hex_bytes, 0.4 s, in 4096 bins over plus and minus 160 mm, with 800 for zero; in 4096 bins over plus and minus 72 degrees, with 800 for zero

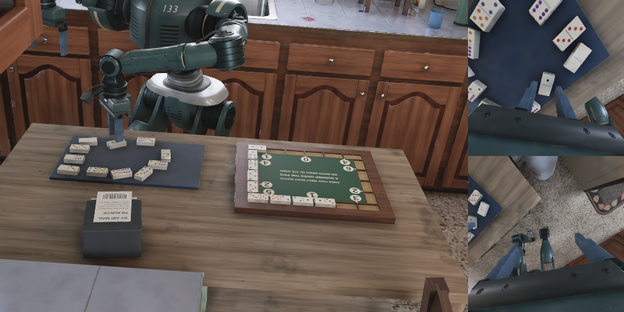R -505 584 1593, 0 100 0, -88 0 48, 110. L -276 751 1389, 0 100 0, -53 0 84, 35. Base. Camera 1647, 3 50 87, 100 -7 0

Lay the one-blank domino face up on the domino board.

8008008008008008000007FD8108698087F581DAED800800800
